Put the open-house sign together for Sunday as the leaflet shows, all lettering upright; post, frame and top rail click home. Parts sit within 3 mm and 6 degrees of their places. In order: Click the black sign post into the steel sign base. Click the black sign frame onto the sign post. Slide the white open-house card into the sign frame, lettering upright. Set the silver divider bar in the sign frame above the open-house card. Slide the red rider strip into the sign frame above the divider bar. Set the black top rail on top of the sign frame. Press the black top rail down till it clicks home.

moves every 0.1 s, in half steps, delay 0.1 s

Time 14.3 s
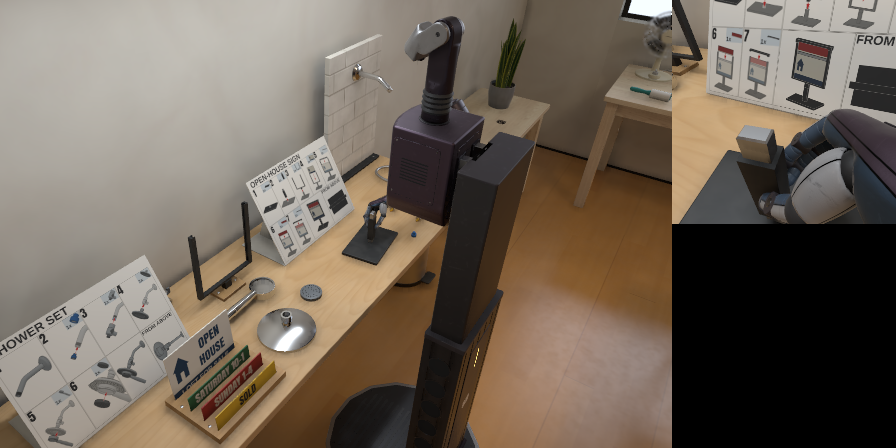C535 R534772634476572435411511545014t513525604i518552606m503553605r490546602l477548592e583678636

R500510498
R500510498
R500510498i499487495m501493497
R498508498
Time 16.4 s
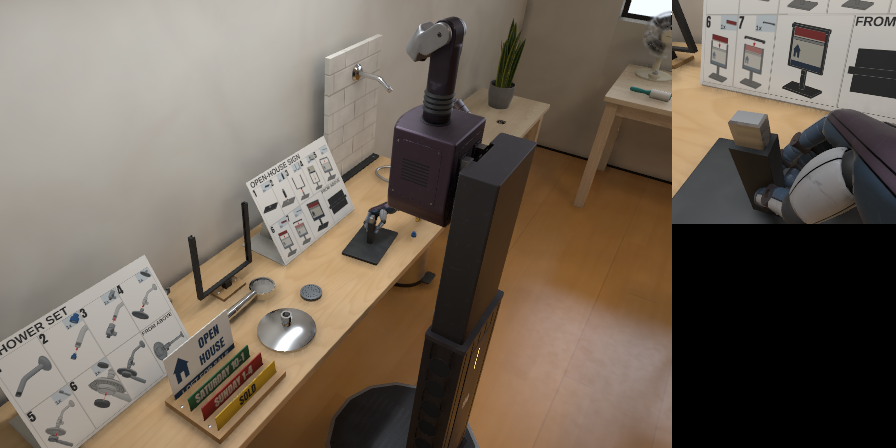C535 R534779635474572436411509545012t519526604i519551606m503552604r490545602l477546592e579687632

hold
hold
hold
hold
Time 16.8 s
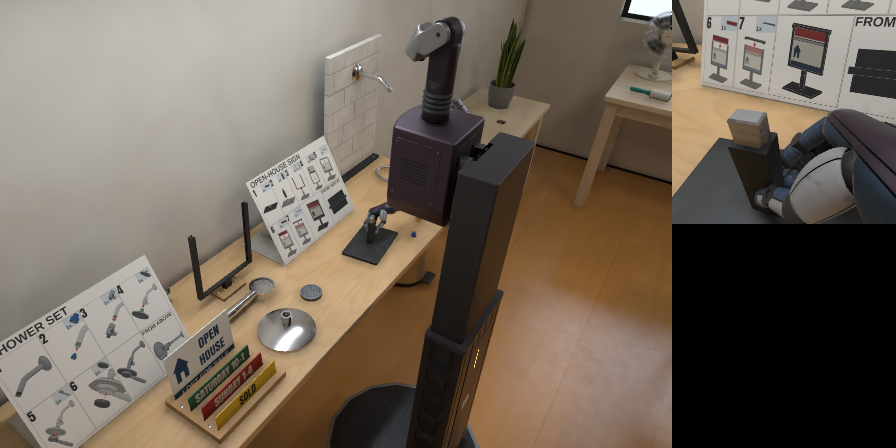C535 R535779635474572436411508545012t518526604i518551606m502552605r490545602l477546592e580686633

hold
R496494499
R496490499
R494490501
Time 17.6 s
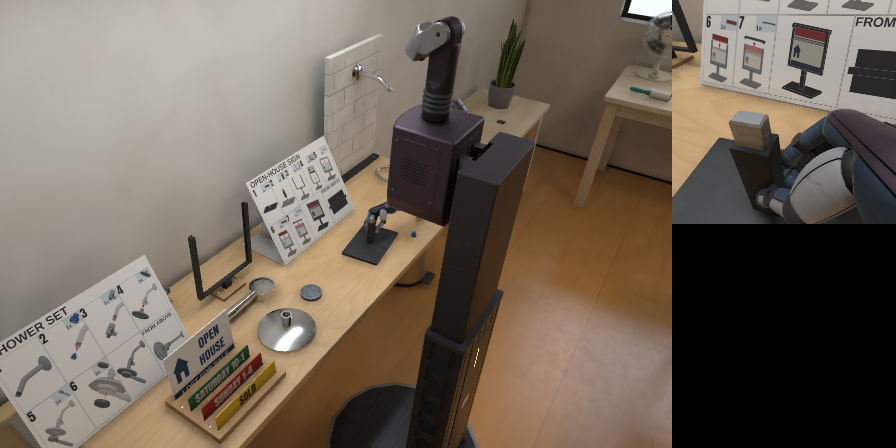C535 R535779635474573436411509546012t517527604i518551606m502552605r490545602l477546592e580685633

hold
hold
R500498498500500500500
hold
hold
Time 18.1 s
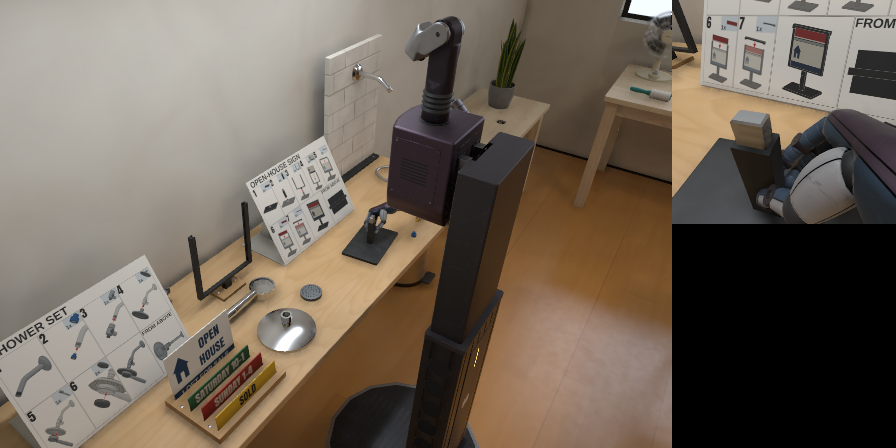C535 R535779634474573437411508546012t516527604i518552606m501552605r490545602l477546592e581685633

hold
R498498500t503537480i499477490m502489495
R498496502498500498500t501512497i500493498m501497499
R496492501t500499500i500501500m500501500r500501500l500501500
Rt500497500i501503500m500504500r500504500l500504500
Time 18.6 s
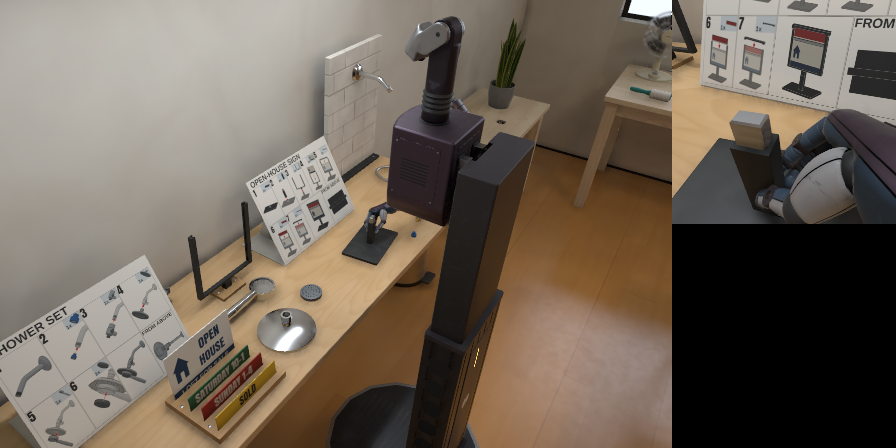C535 R534778635474573436411509546015t516524605i518552606m502552605r490545602l477546592e580685633

R498494502498500500500t500496499i500506500m499506500r500507500l500506500
R498498500t499494499i500508499m500508500r500510500l500510500
Rt497495499i500505499m501504500r500510500
Rt497498500m502501500r500508500l500508500
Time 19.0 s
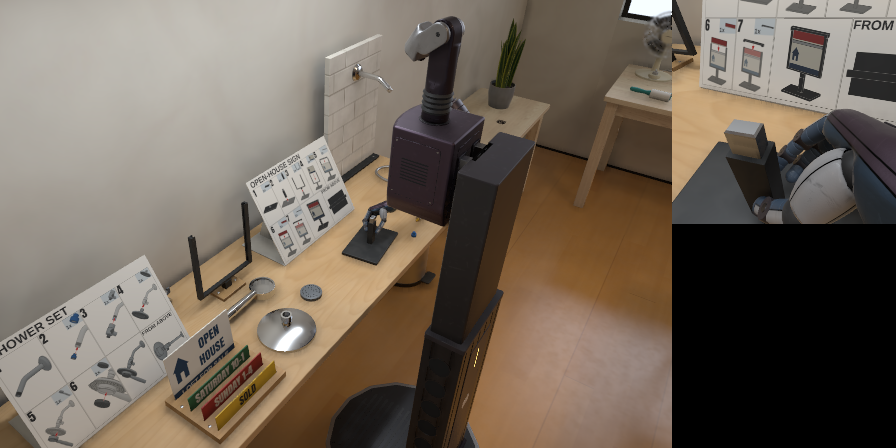C535 R534778635474572436412509546029t514517604i518560605m502560605r490556602l477557592e580684633

Rt498501501l500505500
hold
R500500498i500499500
R500502498l500501500
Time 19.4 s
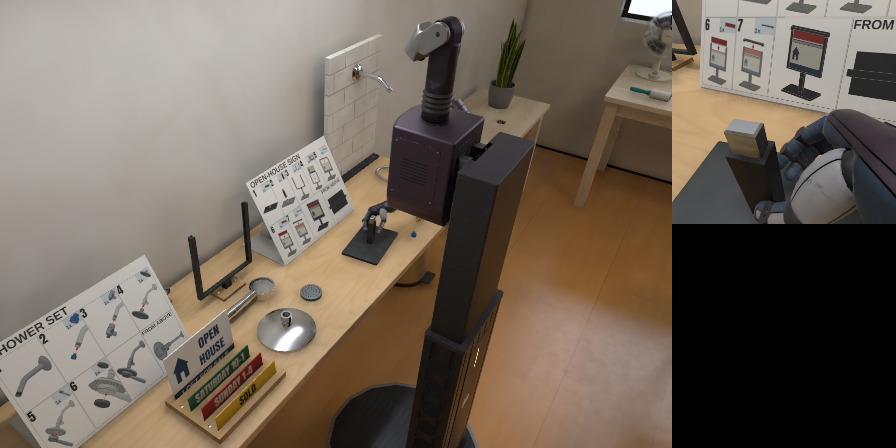C535 R534778635474572436411509546028t513519605i518560605m503559605r490560602l477561592e580685633

hold
hold
R500498498i500501500m500501500r500501500l500501500
R503490506t500498500i500503500m500503500r500503500l500503500
R508478515t499496500i500505500m500505500r500505500l500505500
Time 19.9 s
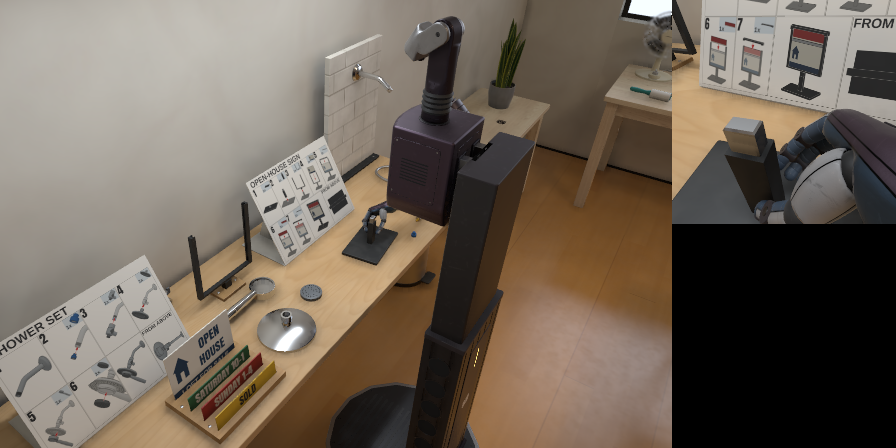C535 R534777636474572436411509546029t513519605i518560605m503560605r490561602l477562592e580684633

R510464517502498500500
R510452515t500497500
R505428509
R498410498
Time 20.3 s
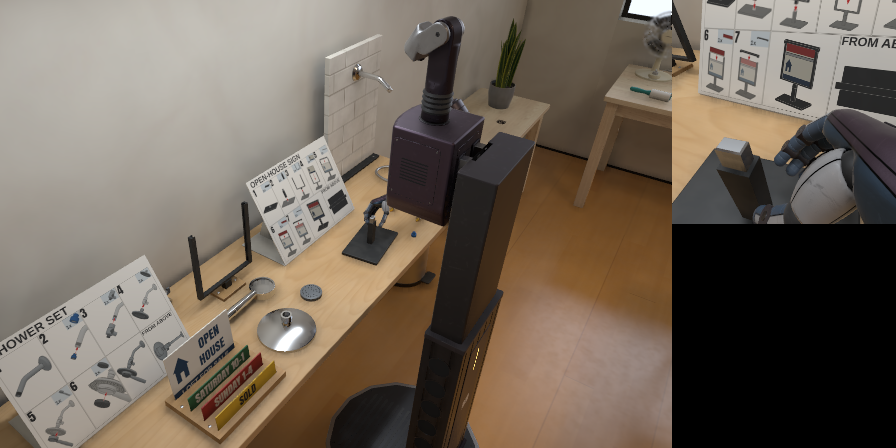C535 R536767639475573436411509545036t513515605i518564605m503564605r490565602l477566592e586674638

R480406483502500498500
R460410470504500499500
R441426458504502499500
R428444448506502497500
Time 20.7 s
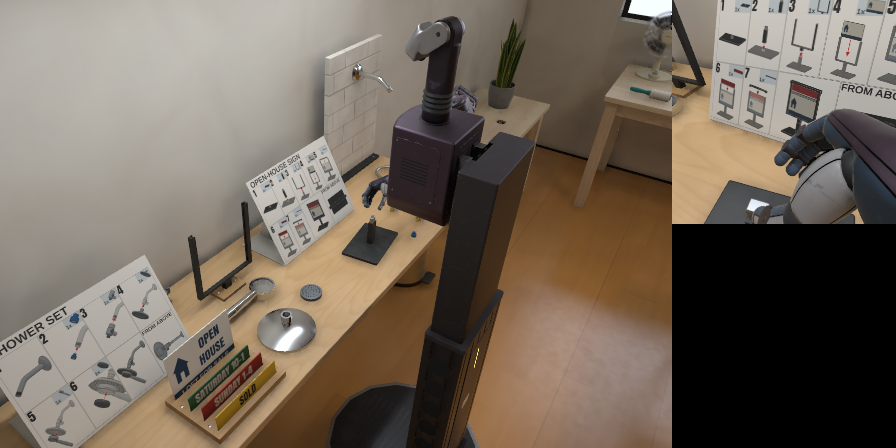C535 R529748634475575439412509546037t513514605i518564605m503564605r490565602l477566592e595659640

R419456442508502497500
R417464442508502497500
R417468440508502497500
R417470440508502497500
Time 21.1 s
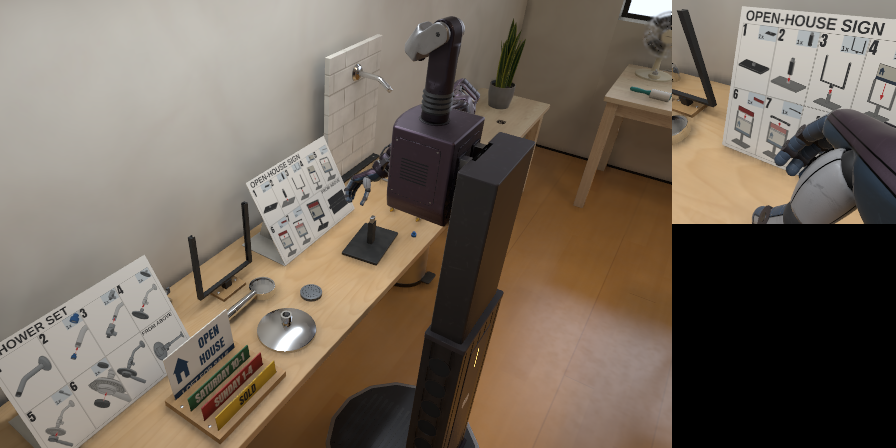C535 R514741623476579444413508548037t513514605i518564605m503564605r490565602l477566592e591659641

R416470438508502497500
R416472438510502497500i500501500e438518508
R416472438510502497500e423516506
R415472440510502497500
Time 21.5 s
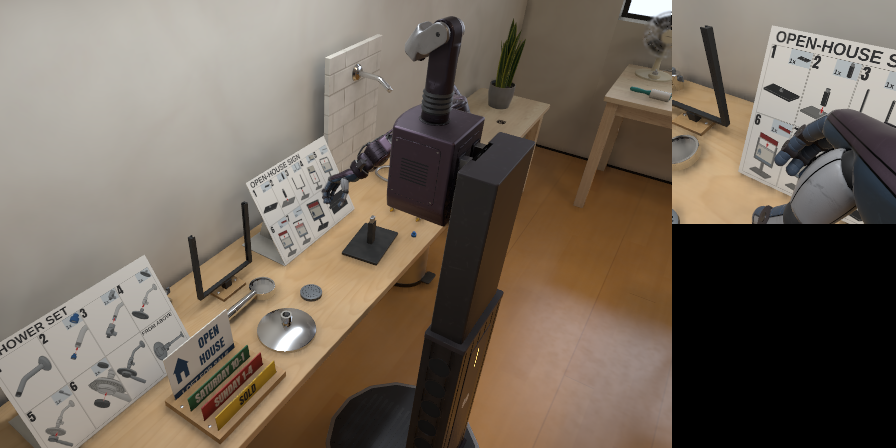C535 R493734609477584451414506550037t513514605i518565605m503564605r490565602l477566592e578663642

R415472440508502497500
R416470438508502497500
R417470440510504497500
R417470440510504497500m500501500r500501500l500501500e392500475
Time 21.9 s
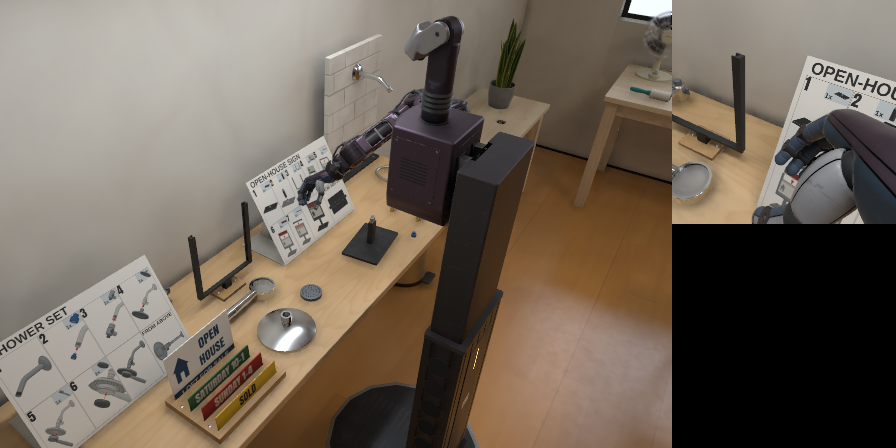C535 R477728597479587456414505552037t513514605i518565605m503564605r490565602l477566592e557667640

R418472438511502495500
R416470438511502495500
R416470438510502497500
R418470438510502497500e404484447
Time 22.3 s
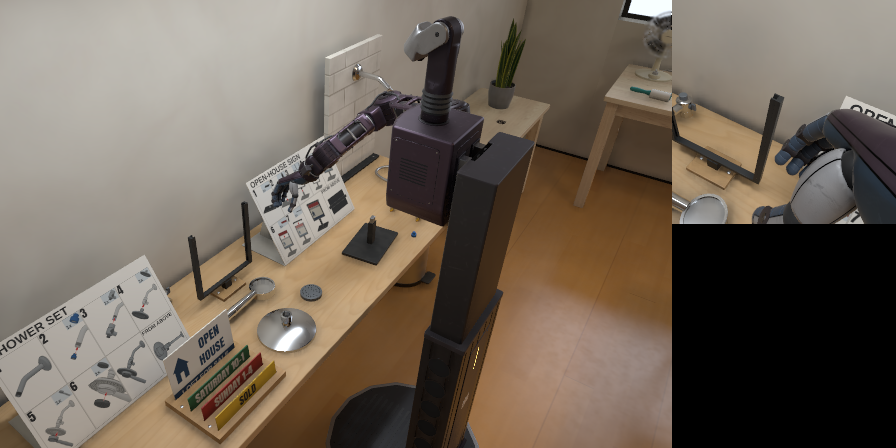C535 R458722584481591463416504554038t513514605i518565605m503565605r490565602l477567592e534665631

R418470438508502497500e407480439
R418470438510502497500t500499500e412478431
R421472441510502497500e423480429
R430474448508502499500e435482431
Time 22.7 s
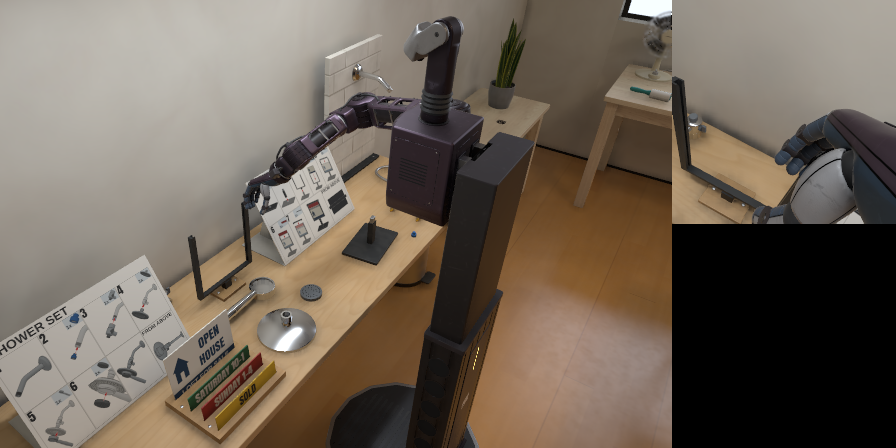C535 R440716572483594470417502555038t513514605i518565605m503565605r490566602l477567592e514661617

R449480461506502499500
R467486473
R484492486
R497496495502500502500
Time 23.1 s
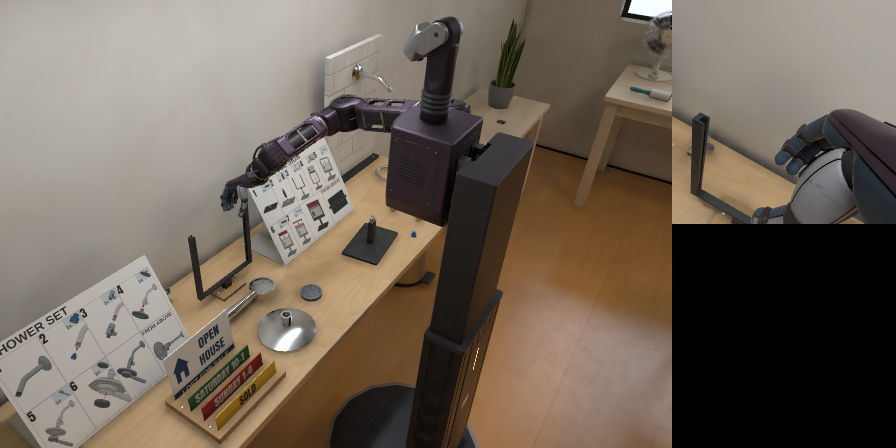C535 R430712564484595474417501556039t513514605i518565605m503565605r490566602l477567592e507659608

hold
hold
hold
hold
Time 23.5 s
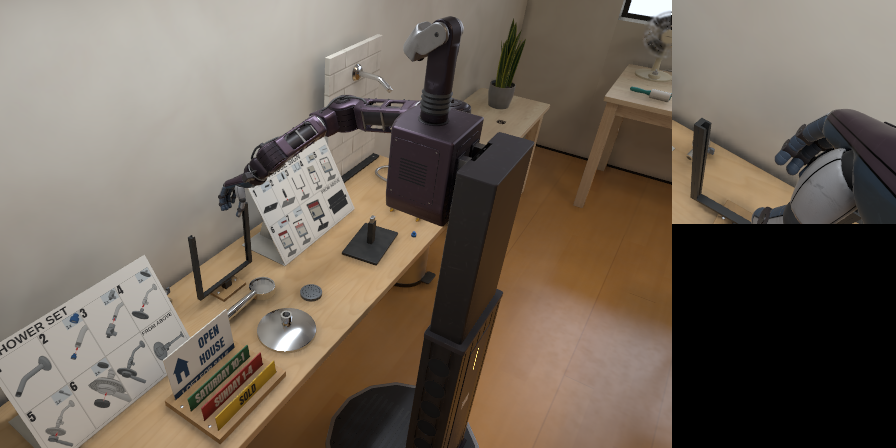C535 R430712564483595474417500556039t513514605i518565605m503565605r490566602l477567592e507659608

R502502498
R502510498e500510500
R501520496e500520500
R501530496e498530500
R500538498e500540500
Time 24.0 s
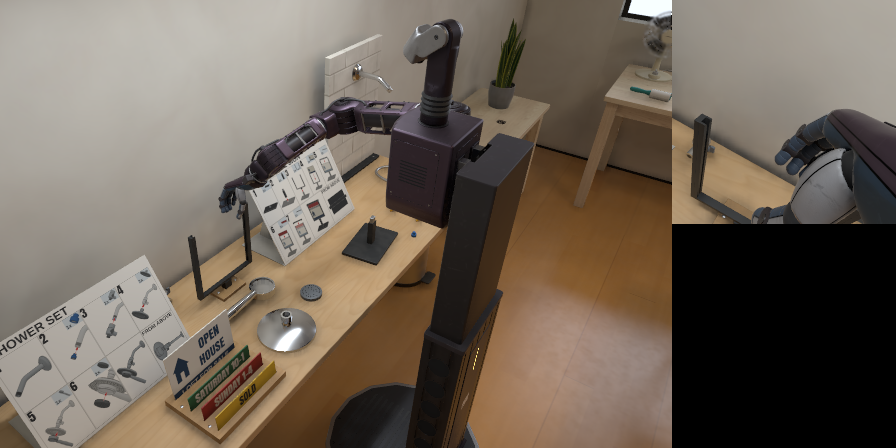C535 R430716564483595474417500556039t513514605i518565605m503565605r490566602l477567592e507663608

R502548498e500546500
R502554498e500552498
R500550498e500550498
R500542498e500542500
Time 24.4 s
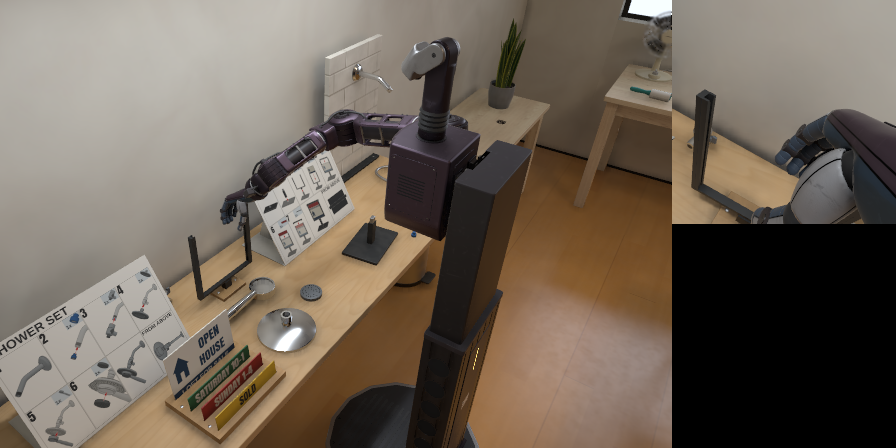C535 R430728564483595474417500556039t513514605i518565605m503565605r490566602l477567592e507674607

R502542498e500542500
R502540498e500542500
R500536498e500540500
R500538498e500540500
